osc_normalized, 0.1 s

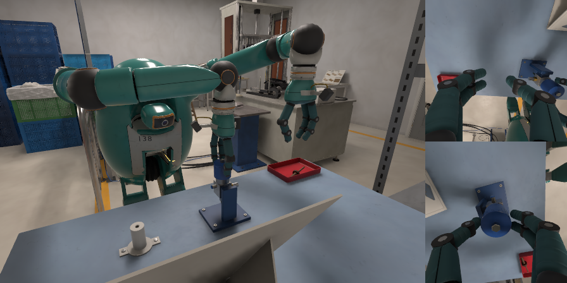R 456 99 159, 0 0 -100, -98 21 0, 49, tips 0 -34 145, 12 32 147, -12 32 146. L 529 283 236, -1 0 -100, -1 -100 0, 34, tips 0 26 145, 12 -25 146, -12 -25 147. Base. Camera 940 -181 424, -84 43 -33, 46 89 -1

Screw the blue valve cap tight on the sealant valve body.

[0.000, 0.000, 0.000, 0.000, 0.000, 0.321, 0.20, 0.000, 0.000, 0.000, 0.000, 0.000, 0.000, 0.000, 0.000, 0.000, 0.000, 0.000, 0.000, 0.000, 0.000, 0.000, 0.47, 0.000, 0.000, 0.000, 0.000, 0.000, 0.000, 0.000, 0.000, 0.000, 0.000, 0.000, 0.000]
